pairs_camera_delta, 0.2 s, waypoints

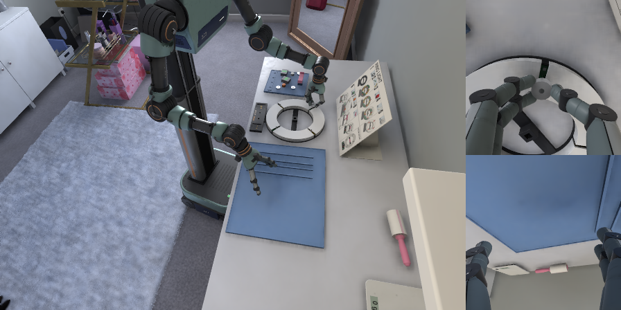R 133 92 1189, 56 70 45, 46 -71 54, 126, tips 0 -75 146, 12 74 147, -12 74 147. L 435 -275 1562, 8 63 78, 67 54 -50, 16, tips 0 16 145, 12 -17 146, -12 -15 146. Base. Camera 1121, -8 -63 -77

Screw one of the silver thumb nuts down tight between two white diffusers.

R: position x=+0 y=+0 z=+0 thumb thumb_x=+0 thumb_y=+0 thumb_z=+0 index index_x=+0 index_y=+0 index_z=+0 middle middle_x=+0 middle_y=+0 middle_z=+0 | L: position x=+0 y=+2 z=+1 rotation rx=+0.2 ry=-0.1 rz=+0.1 grip=-15 thumb thumb_x=+0 thumb_y=-11 thumb_z=-4 index index_x=+0 index_y=+10 index_z=-4 middle middle_x=+0 middle_y=+9 middle_z=-3 | base forward=+0 left=+0 turn_left=+0.0
